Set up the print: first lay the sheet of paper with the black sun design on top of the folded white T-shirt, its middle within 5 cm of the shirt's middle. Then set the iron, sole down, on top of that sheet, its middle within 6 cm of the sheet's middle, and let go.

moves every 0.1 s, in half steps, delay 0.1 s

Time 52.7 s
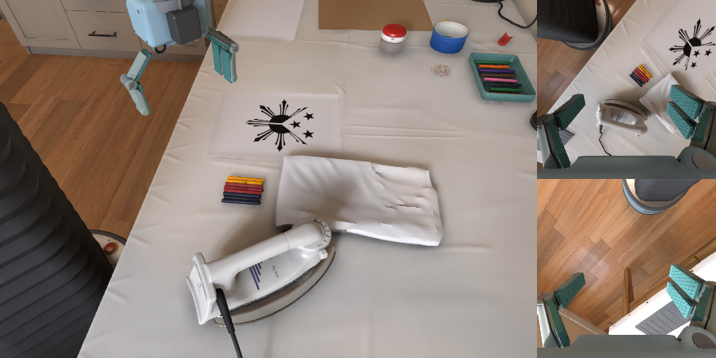C550 R369609247500600500579500561120e334565293 L469586364500600500579500561120e445551415

hold
L503514512501494502500
L508534531502484501500
L511554551505476503500
L513564563505470503500
L515570571503466503500
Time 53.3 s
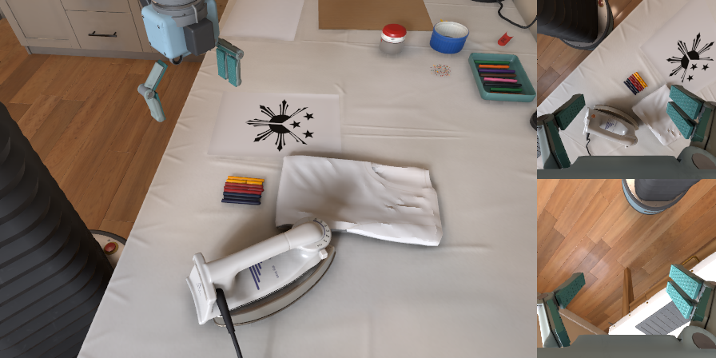C550 R370610247500600500579500561120e334565293 L471595371498600502571500571120e444549421

L513568571502464501500
L511568574502464499500
L509564574503464497500
L508562577501464498500
L506560577501466498500
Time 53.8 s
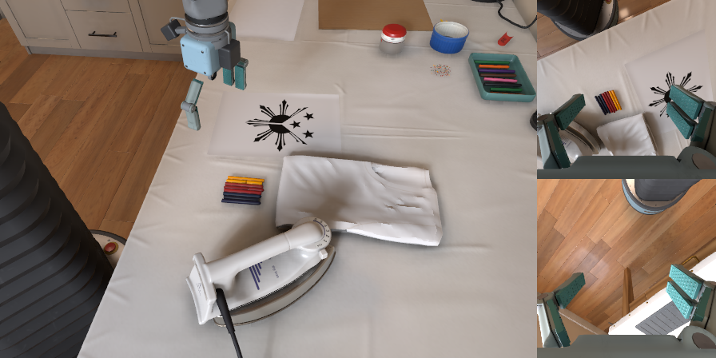C550 R370609247500600500579500561120e334565293 L474614391495600503543500590120e441541434

L504558578501466496500
L502556576498466494500
L499546566498470494500
L497532552500478494500
L499520535500484494500
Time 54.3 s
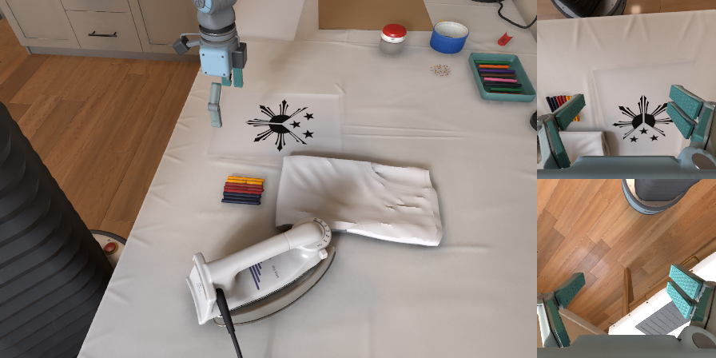C550 R370609247500600500579500561120e334565293 L475628410497600500515500599120e437538441

L500514523501490496500
L499508511
L499502504
L500500500500500500500
L500498500
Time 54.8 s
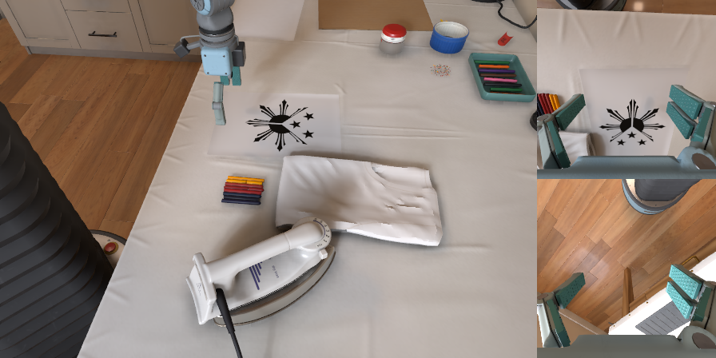C550 R370609247500600500579500561120e334565293 L475631414500600500509500600120e436537442

hold
L500500500500500500486
L500504500
L498510501500500500465
L500518500
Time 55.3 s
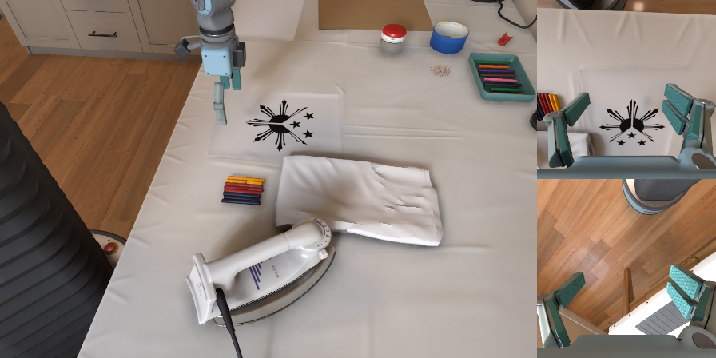C550 R370609247500600500579500561120e334565293 L475632414500600500509500600101e436538442

L500522500500500500474
L500522500
L498522501501500498483
L498520501
L500518500
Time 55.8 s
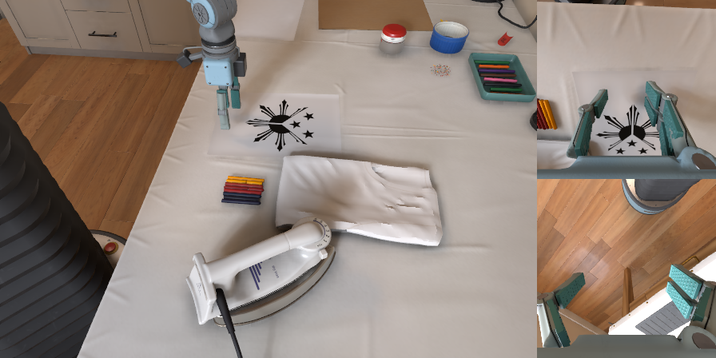C550 R370609247500600500579500561120e334565293 L475637415500600500509500600060e433545440

L501520502
L500522500
L500518500
hold
hold
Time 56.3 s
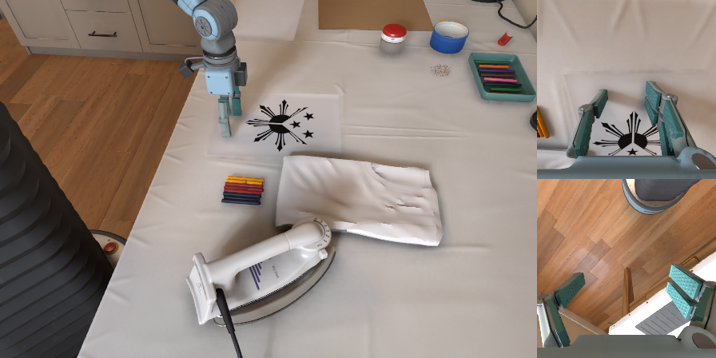C550 R370609247500600500579500561120e334565293 L475643415500600500509500600060e431550436

hold
L498504501
L500506500
L500506500
hold
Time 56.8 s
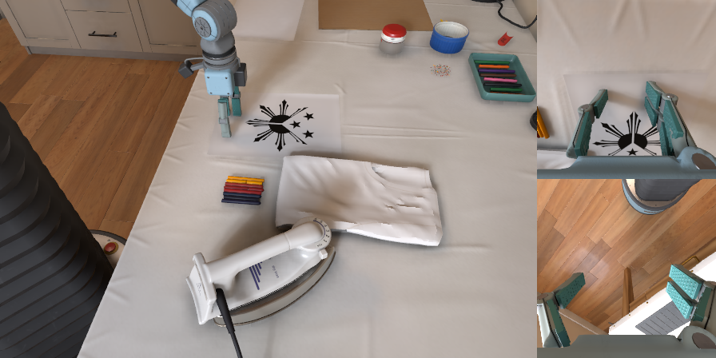C550 R369609247500600500579500561120e334565293 L475643415500600500509500600060e431551436

hold
L500506500500500500490
L500504500500500500490
L500504500500500500490
L498506501501498502490
hold
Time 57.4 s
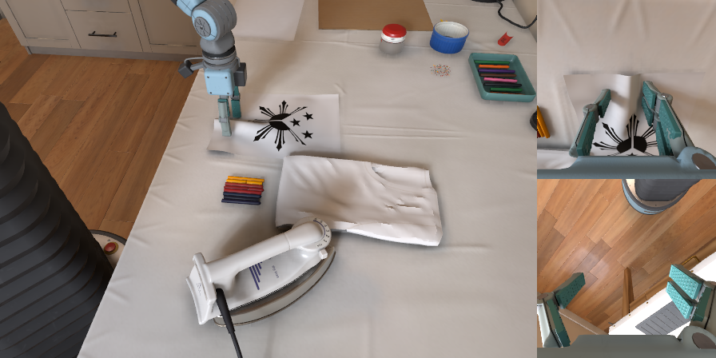C550 R369610247500600500579500561120e334565293 L475642414500600500509500600048e431550436

L501506502500500500500
L501506502500500500497
hold
hold
L501506502500500500490
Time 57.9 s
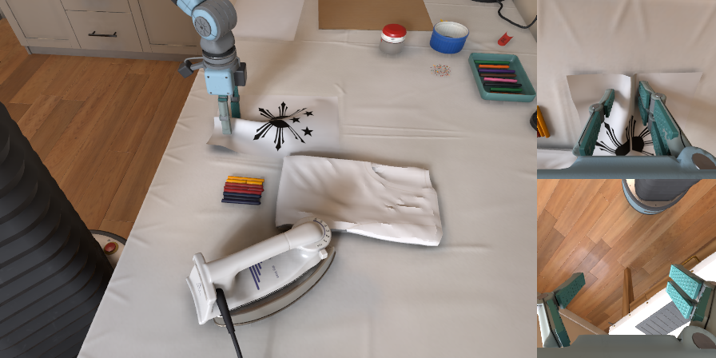C550 R369610247500600500579500561120e334565293 L475642414500600500509500600039e431550436

hold
hold
hold
L500506500500500500490
hold
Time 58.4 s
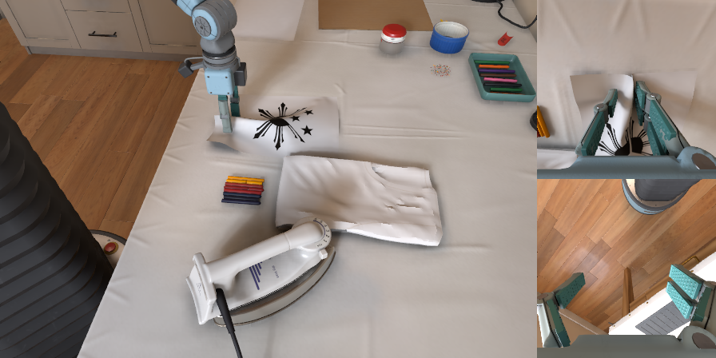C550 R369610247500600500579500561120e334565293 L475642414500600500509500600029e431550436

hold
hold
L499506502500500500490
hold
L500506500
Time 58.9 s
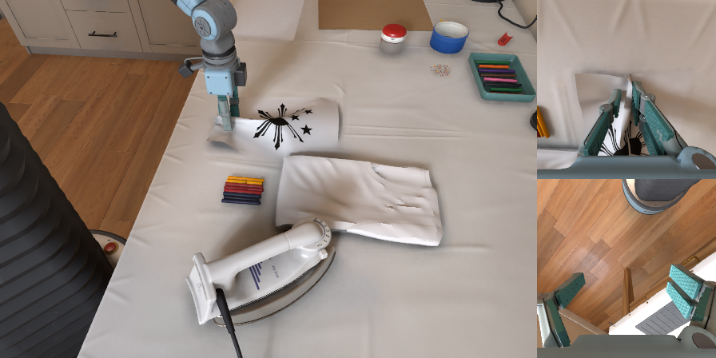C550 R369609247500600500579500561120e334565293 L475642414500600500509500600012e431550436

L500506500
L500506500500500500495
L500508500500500500495
hold
hold
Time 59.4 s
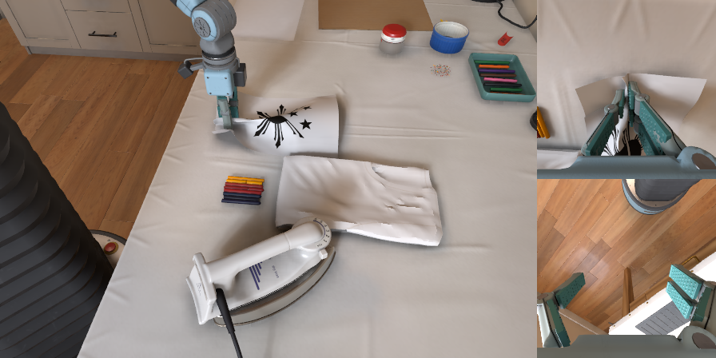C550 R369609247500600500579500561120e334565293 L475643414501600500509500600004e431551436

L501504504
L501484504504500501500
L502462501506500498500
L503444497508500498500
L504436493508500498500
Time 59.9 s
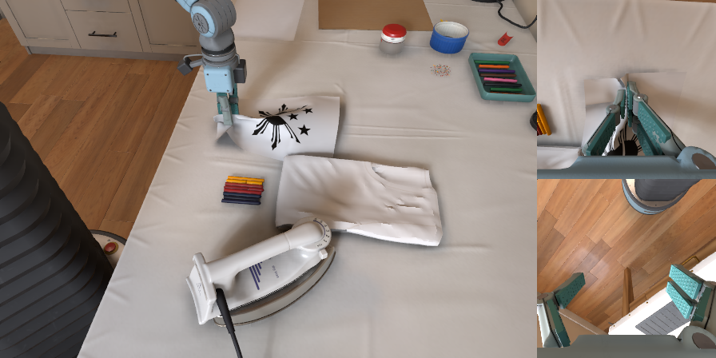C550 R370609247500600500579500561120e334565293 L475639414501600502509498600002e432547439

L507430488510500497500
L510428485510502499500
L510436485508502500500
L507454488506500500500
L502474493
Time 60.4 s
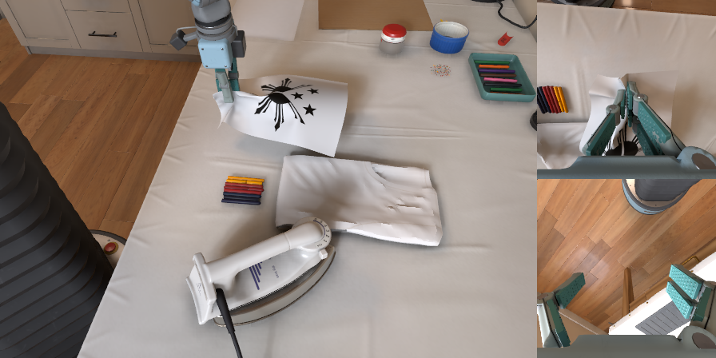C550 R369609247500600500579500561120e334565293 L477621411505599511510489599002e441530441

hold
hold
hold
hold
hold
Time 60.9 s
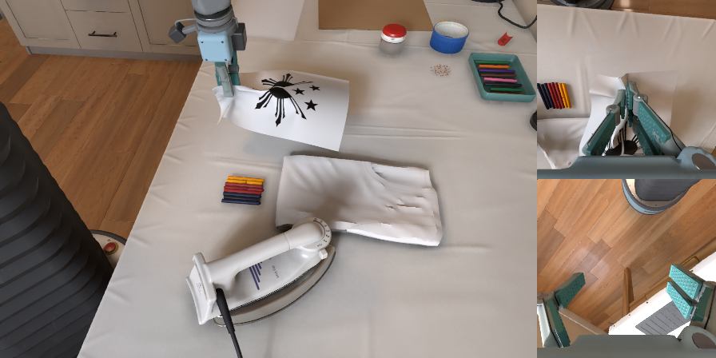C550 R370609247500600500579500561120e334565293 L478618411504599512509488599002e443526441

hold
hold
L514502476497502497500
L528506449494504491500
L537508428491504488500
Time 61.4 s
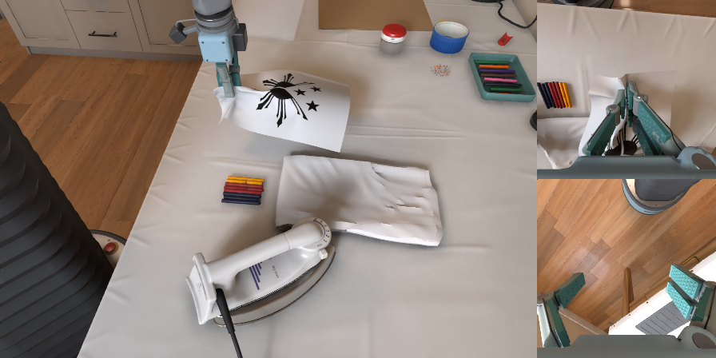C550 R370609247500600500579500561120e334565293 L479618409505599511510488599002e442529440

L543510414488504487500
L548512407488504485500
L549512406488504485500
L549510406488504485500
L546510409488504485500
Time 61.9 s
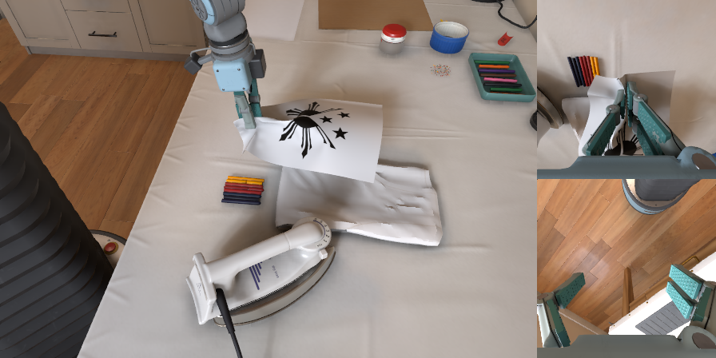C550 R370609247500600500579500561120e334565293 L490621387515599501512497599002e438552426

L547512411490504484500
L544514418490504484500
L541526437494502487500
L534540464502500491500
L529550484509500494500
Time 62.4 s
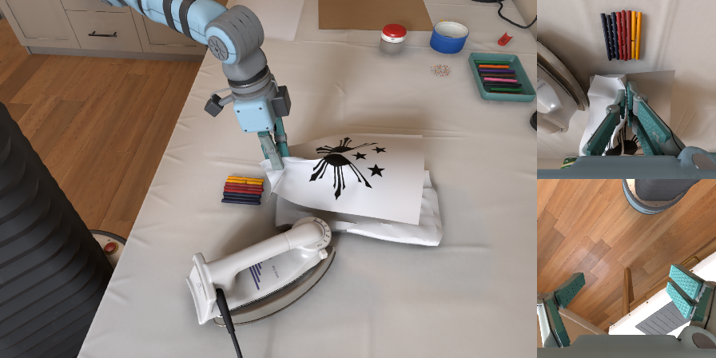C550 R370609247500600500579500561120e334565293 L502626366524597492516504599002e439561404

L524554496511500493500
L519548501509498495500
L515538502507498496514
L506520500
L500506500503500497528
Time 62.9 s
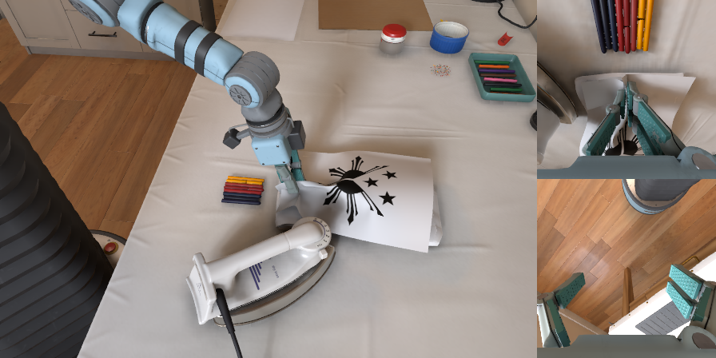C550 R370609247500600500579500561120e334565293 L508639364527596499515497599004e443558386

hold
L501500502
L500500500
L500500500500500500516
L500502500
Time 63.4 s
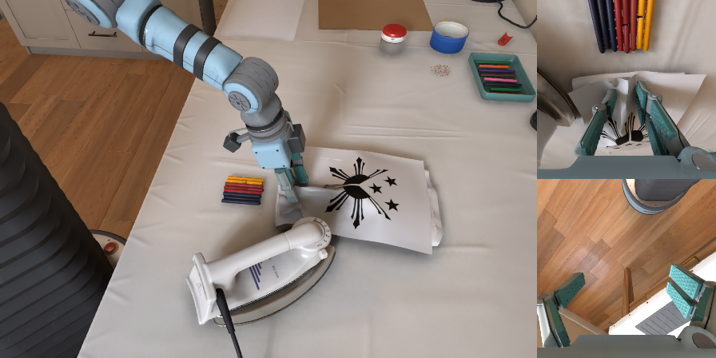C550 R369609247500600500579500561120e334565293 L508639364528596501515495599032e443558385

hold
hold
L500500500500500500517
L500502500
L502504499
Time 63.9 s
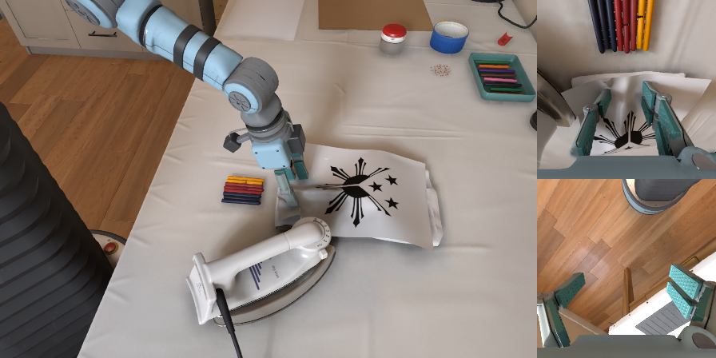C550 R369609247500600500579500561120e334565293 L508639364528596501515495599055e443558385

hold
hold
hold
hold
hold
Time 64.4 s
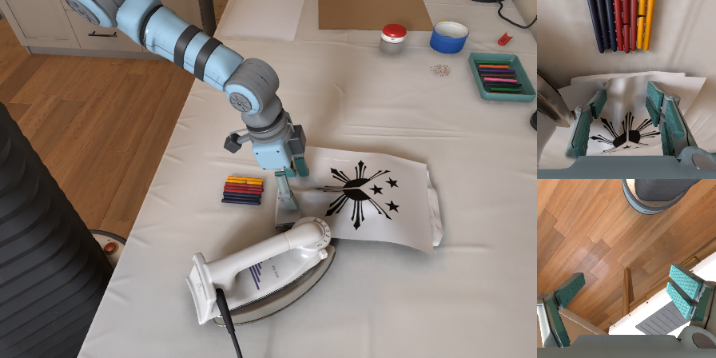C550 R369609247500600500579500561120e334565293 L509640364528596501515495599064e443557384

hold
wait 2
L500488500500500500504
L500472500500500500510
L501460502
L498454501500498500500
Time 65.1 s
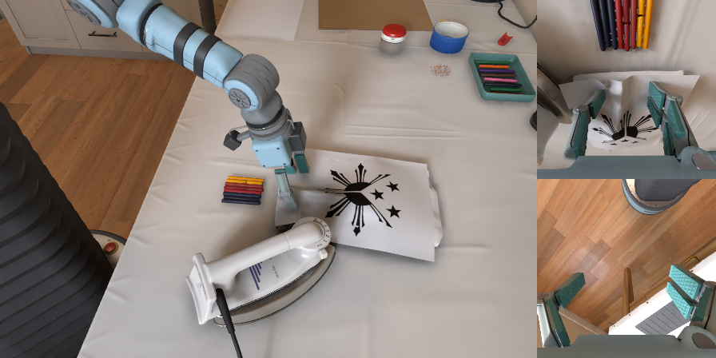C550 R370610247500600500579500561120e334565293 L509636364528596501515495599074e442559389

L490446494504492501500
L486440487509486502500
L480434472508482500500
L478428456506478498500
L476430440502476493500
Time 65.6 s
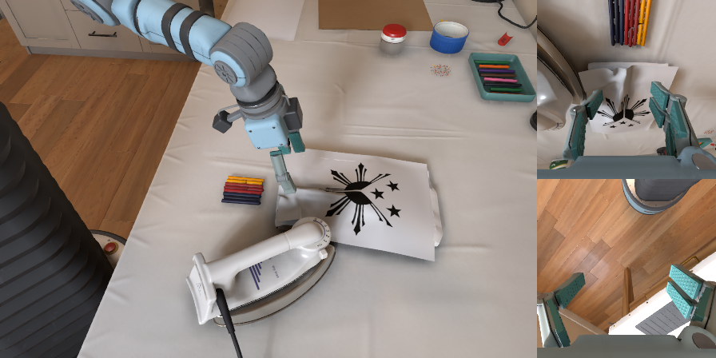C550 R370609247500600500579500561120e334565293 L506622361528596507506491599074e440560391

L476436426499474490500
L477452413497474488500
L474470403494474487500
L471486400493476483500
L468500405495480483500
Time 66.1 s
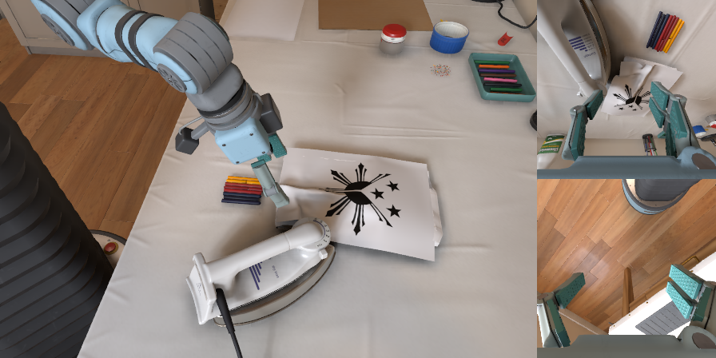C550 R370609247500600500579500561120e334565293 L499607341535593513482493598074e436561374

L471506421496484485500
L475508438495490489500
L481506461496494493500
L488504478497496495500
L495504489
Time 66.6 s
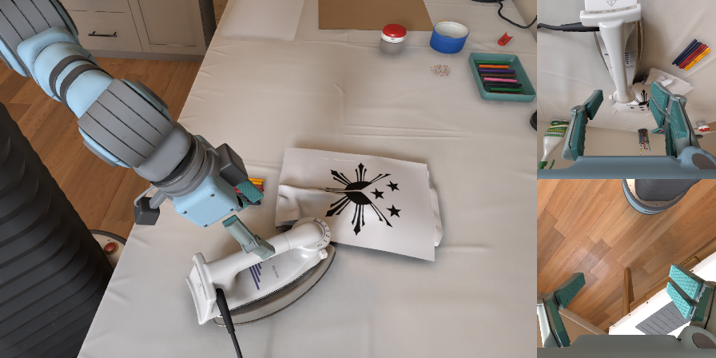C550 R369610247500600500579500561120e334565293 L493608322543589515469499595074e428559359

hold
hold
hold
L502520499498498499497
L508542498493494498493
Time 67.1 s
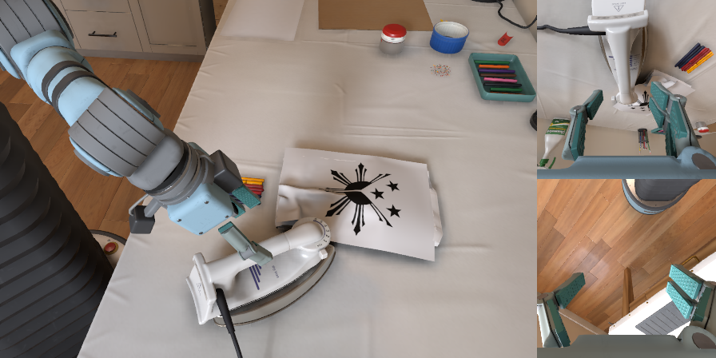C550 R370609247500600500579500561120e334565293 L492609321545588515468501595074e427559358

L509556495491492496500
L511558495488490495500
L509550495488492495500
L505536497491494496460
L501518498496498499460
